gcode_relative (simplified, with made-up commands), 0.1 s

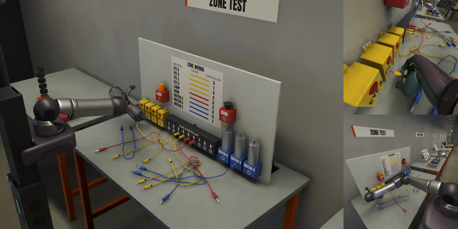R 678 134 50, 48 0 -88, -1 -100 0, 0, tips 18 35 106, 18 56 108, 7 45 63, -10 43 56, -22 41 51. Base. Camera -443 -1529 1077, 56 70 -45, 77 -64 -2

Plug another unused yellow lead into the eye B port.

G91 G1 X2.1 Y0.5 Z0.0 A0.0 B0.0 C0.0 S0.0
